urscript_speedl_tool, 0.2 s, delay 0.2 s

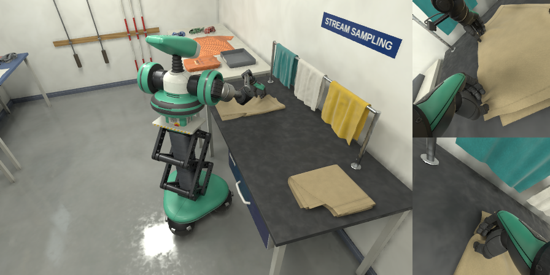R 348 1014 1769, 0 100 0, 100 0 -2, 20, tips 15 27 124, 21 61 125, 4 63 125, -13 61 122, -28 61 109. L 40 1014 1788, -1 100 1, -97 0 -25, 20, tips 15 -28 125, 21 -66 125, 4 -60 126, -13 -60 122, -28 -62 109. Base. Camera 1830, -4 62 78, 100 7 0

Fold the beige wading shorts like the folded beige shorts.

speedl(in_tool([-0.001, -0.006, 0.000, 0.00, 0.00, 0.00]), a=5) # right
rq_move(239) # right
set_thumb([-0.001, 0.012, 0.001]) # right
set_index([0.000, -0.018, 0.001]) # right
set_middle([0.000, -0.012, 0.000]) # right
set_ring([0.000, -0.019, 0.001]) # right
set_little([0.004, -0.019, 0.000]) # right
speedl(in_tool([0.002, -0.005, 0.004, 0.00, 0.00, 0.00]), a=5) # left
rq_move(244) # left
set_thumb([0.001, -0.014, 0.001]) # left
set_index([0.000, 0.016, 0.001]) # left
set_middle([0.000, 0.019, -0.001]) # left
set_ring([0.000, 0.018, 0.000]) # left
set_little([0.000, 0.016, 0.000]) # left
set_base([0.000, 0.000, 0.00])
